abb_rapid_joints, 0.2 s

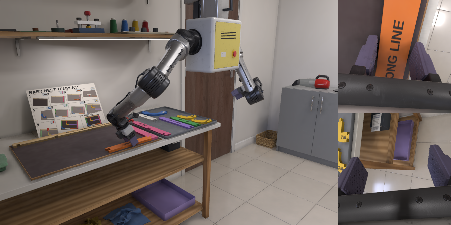R joints -31 -1 73 111 86 -97 127, 107 -496 129, 74 38 -55, 14 -90 -42, 94. L joints -46 58 9 103 85 -63 -105, 184 472 30, -6 -44 -90, -99 13 0, 50. Torso joints 448. Base. Camera -790 1261 513, 65 -72 -26, -75 -67 -1
T_ROB_R: MoveAbsJ [-30.6,-0.9,73.2,111.4,86.3,-97.1,126.9], vmax, fine, tool0;
T_ROB_R: g_MoveTo 94.0;
T_ROB_L: MoveAbsJ [-45.7,58.2,9.2,102.6,84.9,-62.8,-105.4], vmax, fine, tool0;
T_ROB_L: g_MoveTo 50.2;
Set_torso [447.6];
Set_base [0.0,0.0,0.0];

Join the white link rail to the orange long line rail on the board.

T_ROB_L: MoveAbsJ [-45.9,58.4,9.5,102.7,85.1,-62.9,-105.2], vmax, fine, tool0;
T_ROB_L: g_MoveTo 58.2;
